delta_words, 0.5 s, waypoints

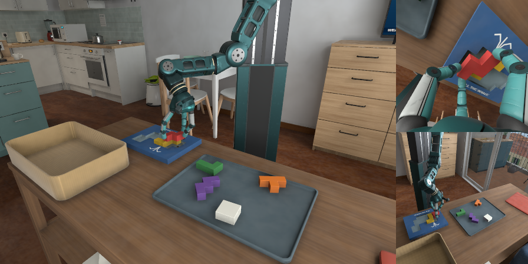R -70 404 877, -5 100 -5, -82 -1 57, 57, tips 0 -10 152, 63 36 152, -24 14 153. Base. Camera 475, -1 42 91, 100 2 0

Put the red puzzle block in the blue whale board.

R right 1 down 6 tipaway 1 close 15t500500500i484490502m512493495 B500500500
